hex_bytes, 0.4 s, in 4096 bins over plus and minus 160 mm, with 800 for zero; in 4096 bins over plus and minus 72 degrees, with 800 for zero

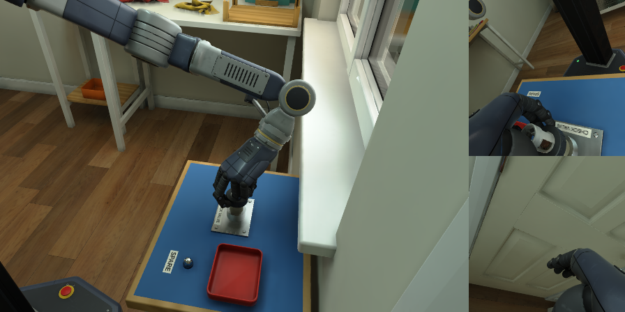R -169 300 -13, 0 100 0, 87 0 -49, 96, tips 15 -12 123, 21 106 124, 4 106 125, -13 107 122, -28 104 102. L 22 500 497, 0 100 0, 83 0 55, 37, tips 8 -20 124, 25 -71 125, 6 -74 124, -10 -40 62, -21 -39 55. Base. Camera 1325, 2 62 78, 100 -3 0

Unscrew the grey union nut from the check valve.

80080080080080080000080080080080080080080080080080080080080080080080B7FF80A7F37FF2D7C2E8298618307FC7BC80D8067CA8198027F67CF7F37F27DA800800800
